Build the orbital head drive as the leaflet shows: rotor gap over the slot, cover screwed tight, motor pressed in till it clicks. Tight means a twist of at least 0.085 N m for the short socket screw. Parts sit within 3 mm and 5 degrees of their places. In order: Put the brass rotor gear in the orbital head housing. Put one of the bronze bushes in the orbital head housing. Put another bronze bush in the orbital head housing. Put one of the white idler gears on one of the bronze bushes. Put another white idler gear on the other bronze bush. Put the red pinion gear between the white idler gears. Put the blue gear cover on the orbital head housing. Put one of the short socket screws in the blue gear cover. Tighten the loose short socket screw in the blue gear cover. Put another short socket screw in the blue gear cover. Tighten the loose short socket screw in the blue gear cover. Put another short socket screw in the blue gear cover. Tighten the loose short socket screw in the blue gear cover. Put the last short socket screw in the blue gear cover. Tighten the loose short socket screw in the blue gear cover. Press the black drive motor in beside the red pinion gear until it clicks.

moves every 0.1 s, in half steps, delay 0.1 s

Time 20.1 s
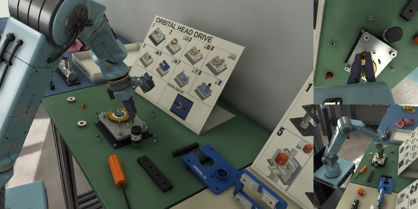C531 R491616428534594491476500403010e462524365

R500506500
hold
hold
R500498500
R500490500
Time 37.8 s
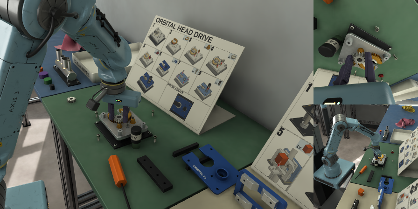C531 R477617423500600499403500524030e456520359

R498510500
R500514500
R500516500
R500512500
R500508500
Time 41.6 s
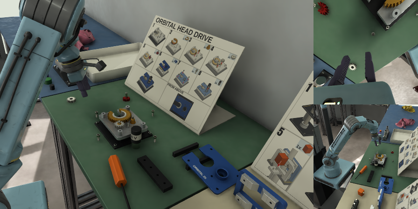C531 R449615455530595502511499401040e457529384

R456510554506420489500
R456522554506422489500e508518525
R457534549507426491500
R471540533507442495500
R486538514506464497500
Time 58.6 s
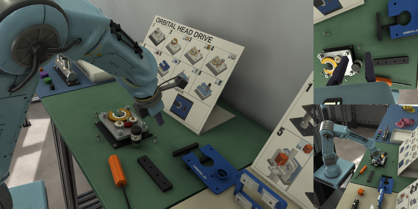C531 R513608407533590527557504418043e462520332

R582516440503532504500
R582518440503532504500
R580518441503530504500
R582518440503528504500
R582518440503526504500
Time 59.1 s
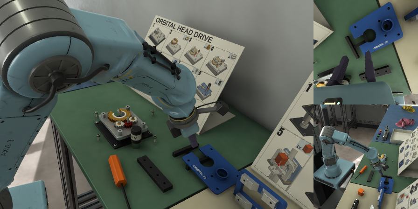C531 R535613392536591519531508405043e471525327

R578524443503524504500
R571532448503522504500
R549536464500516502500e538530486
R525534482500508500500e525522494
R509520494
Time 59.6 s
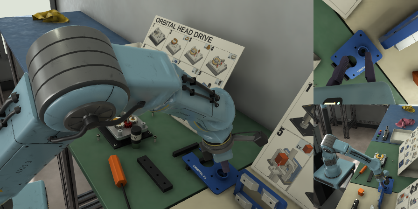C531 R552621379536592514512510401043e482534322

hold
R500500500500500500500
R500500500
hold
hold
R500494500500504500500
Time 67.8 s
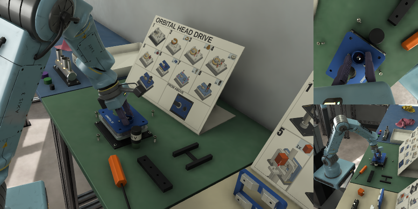C531 R487617420542590492482499402037e458521360

hold
hold
hold
R500490498
R497480496e494494487
R487472496501494506500e484488476
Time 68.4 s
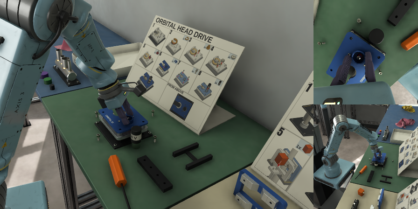C531 R487616420542590492482500402036e457521360

R477472496502484514500
R465482494503478518500
R458498491502474522482
R456508491500474524500
R456510491500474524500
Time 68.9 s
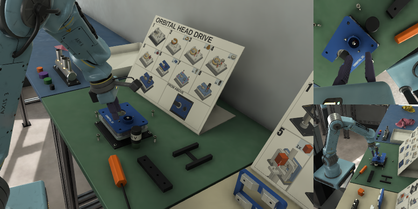C531 R479612418529596499500499400027e452517353

R458514491500472524500
R462518490498472525500
R468528491496474523500
R472536492495476521500
R483534497495482517500
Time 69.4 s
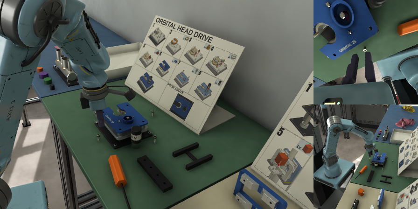C531 R468618415508600501525499403018e457519348

R492530499496486513500
R498518500
R498506498500498502500
hold
hold
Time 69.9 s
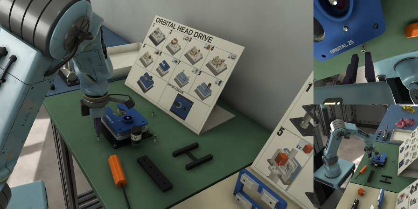C531 R466623415500600500534499406018e466523349

R500516500
R500528500
R500528500
R498518500
R498510502
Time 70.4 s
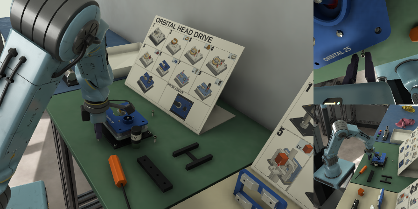C531 R466627415500600499533499406018e469524352

hold
hold
R500500500500500500497
hold
R500500500500500500483
hold
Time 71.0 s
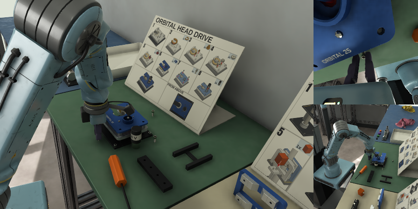C531 R466628415500600500534500406015e469525353

hold
hold
hold
hold
R500478502500498500500
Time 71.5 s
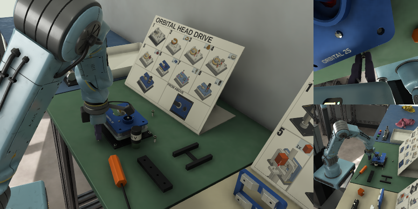C531 R466628415500600500534500406009e469525353

R501456508500494500500
R503444530500482500500
R505444554500470500500
R505450568500464500500
R505460566500464500500
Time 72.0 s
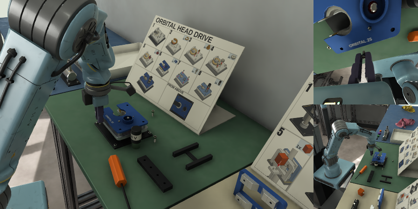C531 R467616423500600500548500413009e468524352

R505484556500472500500
R504508538500484500500
R501510520500492500500
R501504508500496500500
hold
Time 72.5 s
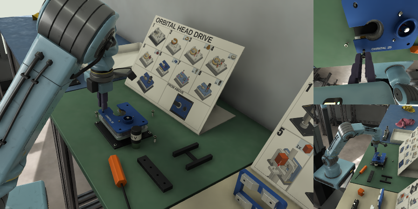C531 R467614434500600499564499423009e473529360

hold
hold
R500502500
R500504500
R500506500
R500506500
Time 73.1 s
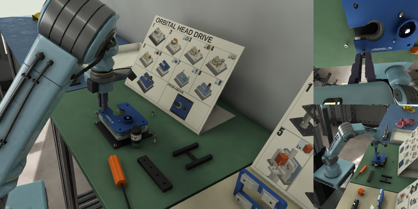C531 R468614434500600500564500423009e474529360

R500506500
R500506500
R500508500
R500508500
R500506500
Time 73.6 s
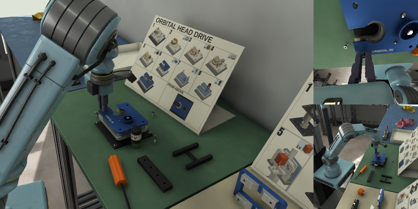C531 R468616434500600500564500423009e474530361

hold
hold
hold
R500504500
R500506500
R500508500
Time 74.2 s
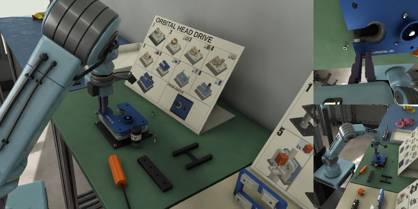C531 R468617434500600500564500423009e475530361

R500506500500506500500
R498504500500530500500e496498503
R498504498500560500500
R498504498500586498500
R496504499500602498500
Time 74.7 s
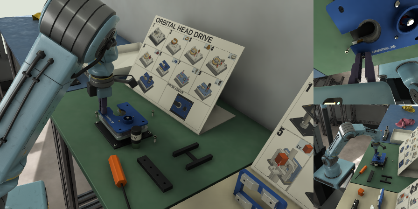C531 R467618434500600500538500407009e474529362

R496504499500608500500
R496504501500610500500
R496504501500608498500
R496502501500610498500
R496502503500608500500e474492512
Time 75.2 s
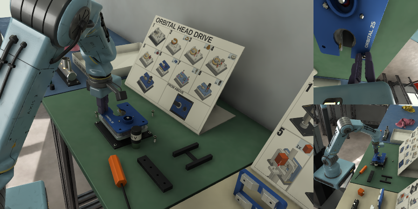C531 R466618434501600500443501418009e463524365

R496502503500610500500
R498502502500608500500
R498502502500610500500
R499502504500610500500
R499502504500612500500
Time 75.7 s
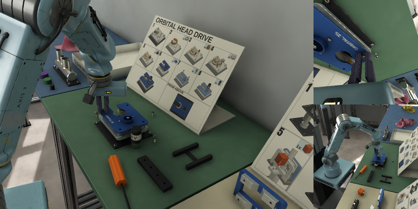C531 R466618435501600500400501506009e455522368

R501502504500608500500
R500502502500608500500
R502502502500610500500
R502502502500608500500
R502502502500610500500
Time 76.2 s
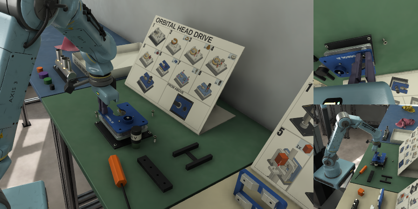C531 R466618436501600499452501588009e449521371

R502502502500610500500
R502502500500610500500e491498508
R502502500502608500500
R502502500502608500500
R502502498502610500500
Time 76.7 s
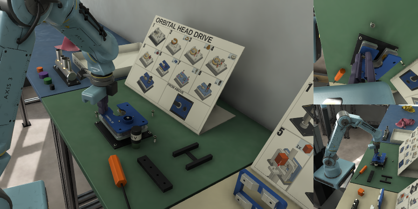C531 R467618436501600499550500587009e445520374

R502502498502606500500
R500502498502598500500
R500502498502580500500
R500502500502546500500
hold
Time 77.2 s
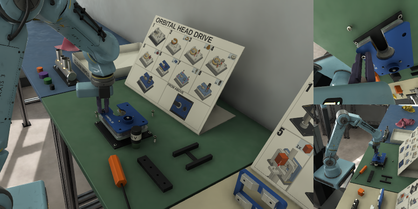C531 R468618435501600499598499520009e441520375

R500502502500502500500
hold
R498502502500500500510
R498502502500500500507
hold
hold
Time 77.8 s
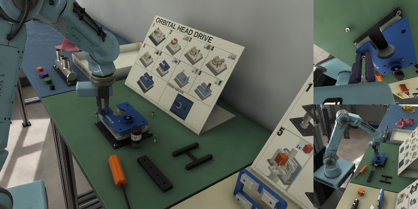C531 R468618435501600499599499516009e440520375

hold
hold
hold
R498500500
R498498500500494502500
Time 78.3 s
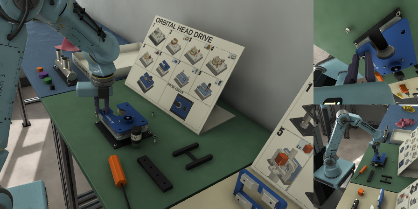C531 R468618435501600499599499516016e440520375

R500494502500472502500
R503490504500444500500
R501488506500418500500
R497492507500400500500
R495496505500396500500
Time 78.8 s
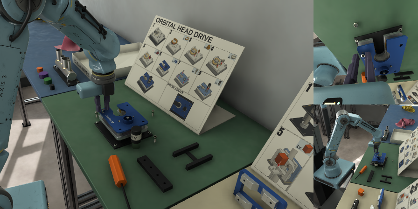C531 R468616436501600499580500560016e442520374

R494498503498392500500
R494500501498392500500
R494502501500392500500
R492500499500394500500
R494500499500394500500e520502487
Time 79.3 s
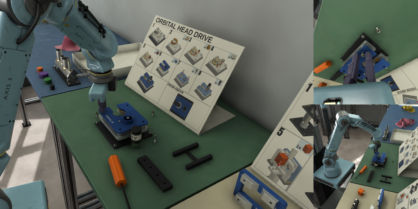C531 R466616437501600500492500600016e445520372

R493500497500394500500
R495500495500394500500
R495498495500394498500
R497500494500392498500
R497500494498394500500
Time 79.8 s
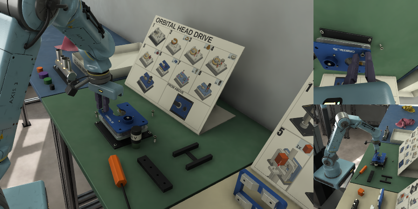C531 R465616436501600500412501547016e450520369

R499500492498392500500
R501500492500396500500
R503500491500394500500
R503500495500392500500e534508484
R505500495500390500500
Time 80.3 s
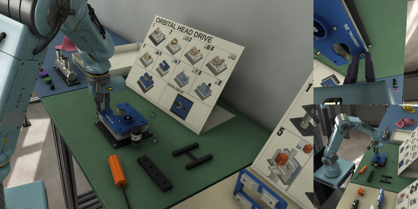C531 R465616434501600500413501451016e455521366

R505504495500392500500
R506506497500394500500
R506510499498406502500
R506510499498424500500
R503508504500456500500
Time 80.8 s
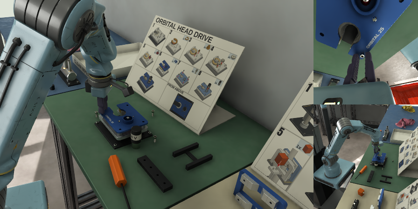C531 R467617433500600500488500401016e465525363

R501504504500484500484
R501502504
hold
hold
hold
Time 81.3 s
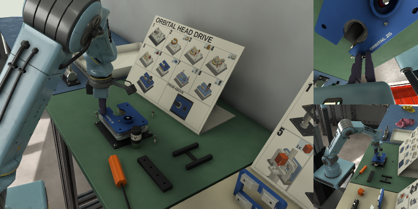C531 R467618434500600500501500400009e468526364

hold
R500498500500502500500
R500498498500526500500
R498498498500556500500
R496498501500580500500
R496498501500598498500
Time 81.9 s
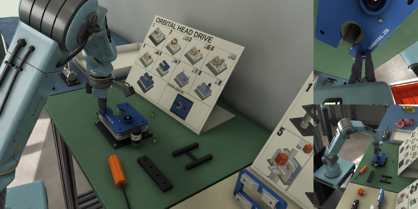C531 R466618434500600500481500402009e466525364

R496498501500606498500
R496498501500608500500
R498498502500606500500
R498498502500608500500
R498500502500608500500e479496509
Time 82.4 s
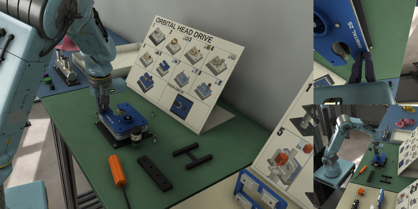C531 R466618435501600500408500460009e457522367

R498500502500608500500
R500500502500608500500
R500500502498608500500
R500500502498608500500
R502500502500610500500
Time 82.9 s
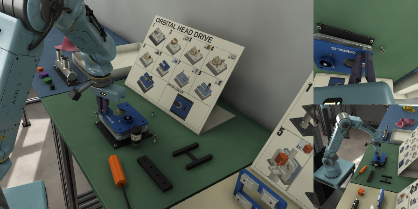C531 R466618436501600500417501555009e451521370

R502500502500608500500
R502500500500608500500
R502498500500608500500
R502500500500606502500
R502500500502608502500
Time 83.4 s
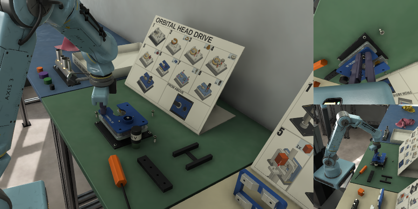C531 R467618436501600499503501600009e445521373

R502500498502608500500
R502500498500608500500
R502500498500604500500
R502500498502592500500e492498501
R502500498502576500500
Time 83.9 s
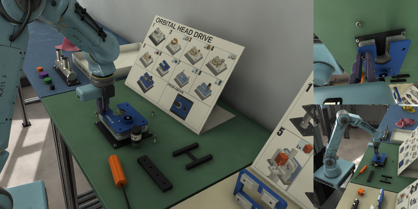C531 R468618435501600499586500551009e441520375

R500500498502546500500
R500500500500516500500
hold
hold
R500500500500498500510
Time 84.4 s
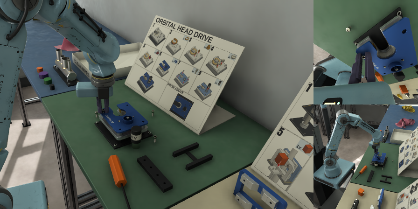C531 R468618435500600499599500517009e440520375

R500500500500500500507
R500500500500500500500
hold
R500496502500486500500
R503492504500458500500
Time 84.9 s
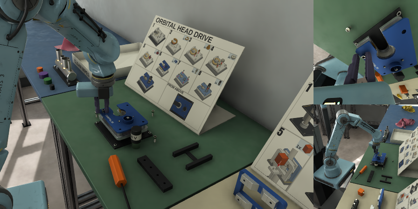C531 R468618435500600499599500517016e440520375

R503490504500428500500
R501492506500406500500
R497494507498398500500
R495496505498394500500
R494498503498390500500
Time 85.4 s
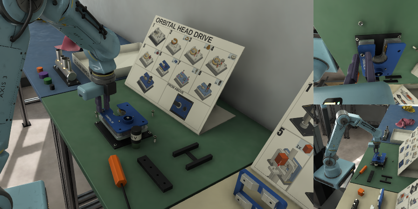C531 R468616436501600499566500575016e443520374

R492500501500390500500
R492502501500392500500
R494500499498392500500
R494500499498392500500
R493500497500392500500
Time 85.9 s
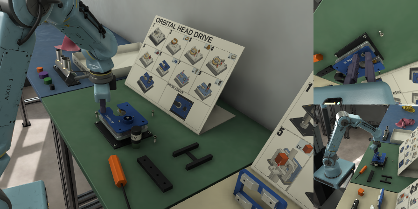C531 R466616437501600499469501595016e446520372

R495500495500392500500
R497500494500392500500e522502484
R497500494500394500500
R499500492500392500500
R499500492498392500500
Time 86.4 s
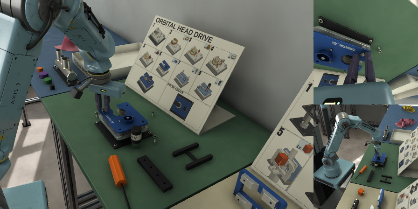C531 R465616435501600500403501525016e451521369

R501500494498394500500
R503498493500394500500
R503498493500394500500
R505500495500392500500
R506502497500392500500e538512486
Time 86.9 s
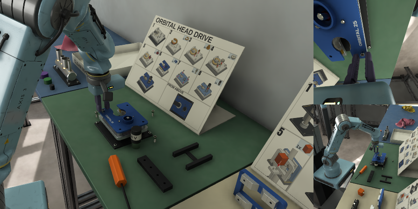C531 R465616434501600500427501432016e457522365

R508500497500392500500
R508500499500392502500
R506504501498392500500
R506508501498398500500
R505512503500412500500
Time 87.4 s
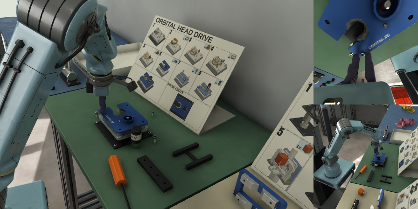C531 R467616433501600500521500402016e467526362

R505510503500440502500
R499504504500474500500
R496500503500494500485
hold
hold
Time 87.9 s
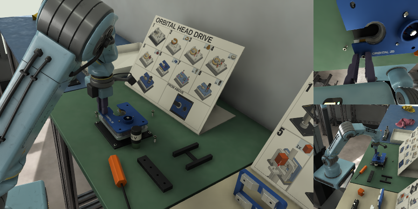C531 R467618434501600500563499422015e473529362

hold
R500500500
hold
R500500500500516500500
R500500500500546500500
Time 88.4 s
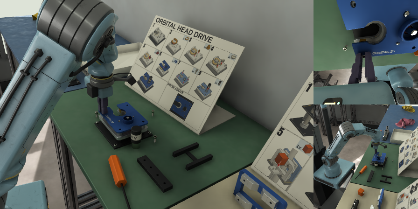C531 R467618434501600500563500422009e473529362

R498500498500574500500
R498500498500594500500
R496500499500606498500
R496500501500612498500
R496500501500610500500
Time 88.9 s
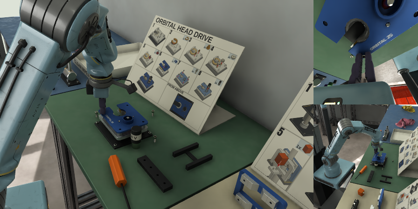C531 R467618434500600500497500400009e465525364

R496500501500608500500e471490509
R498500500500606498500
R498500502500608498500
R498500502500608500500
R498500502500606500500
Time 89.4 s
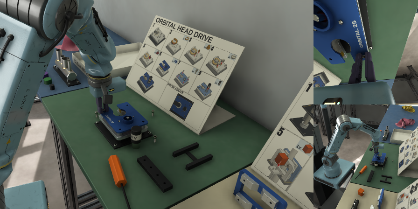C531 R466618435501600500413501451009e457522367

R498500502500608500500
R500500502500608500500
R500500502500608500500
R500500502498608500500
R500500502498606500500
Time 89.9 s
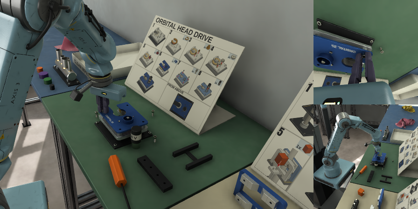C531 R466618436501600500413501548009e450521370

R502500502500608500500
R502500500500608500500
R502500500500608500500
R502500500500606500500e491500506
R502500500502608500500
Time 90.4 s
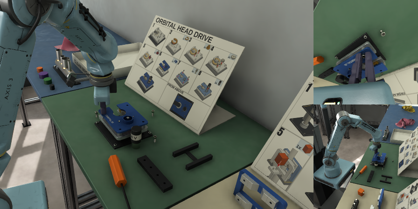C531 R467618436501600499494501600009e445520373

R502500498502608502500
R502500498502606502500
R502500498502608500500
R502500498500602500500
R502500498500586500500
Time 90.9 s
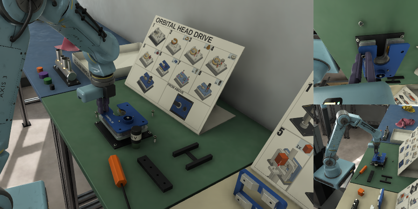C531 R468618435501600499581500558009e441520375

R500500498502560500500
R500500500502526500500
hold
hold
R500500500500500500510
